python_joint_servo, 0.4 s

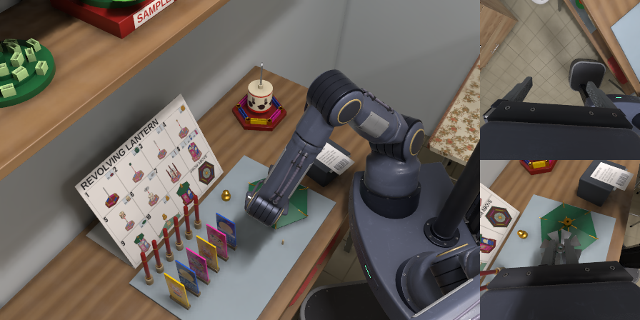R joints -36 55 -22 105 -35 64 -25, 385 -190 127, -20 -63 -75, -95 30 0, 17. L joints 13 4 -9 88 -18 82 -20, 373 428 374, 0 0 -100, 0 -100 0, 110. Torso joints 577. Base. Camera 603 616 1257, -11 -64 -76, -99 15 1
right.servo_j([-0.635, 0.968, -0.383, 1.824, -0.613, 1.119, -0.433])
right.gripper.move(0.017)
left.servo_j([0.224, 0.064, -0.154, 1.528, -0.318, 1.425, -0.350])
left.gripper.move(0.110)
torso.move(0.577)
base.move(0.000, 0.000, 0.000)

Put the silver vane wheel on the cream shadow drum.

right.servo_j([-0.566, 0.766, -0.496, 1.983, -0.753, 1.064, -0.524])
right.gripper.move(0.000)
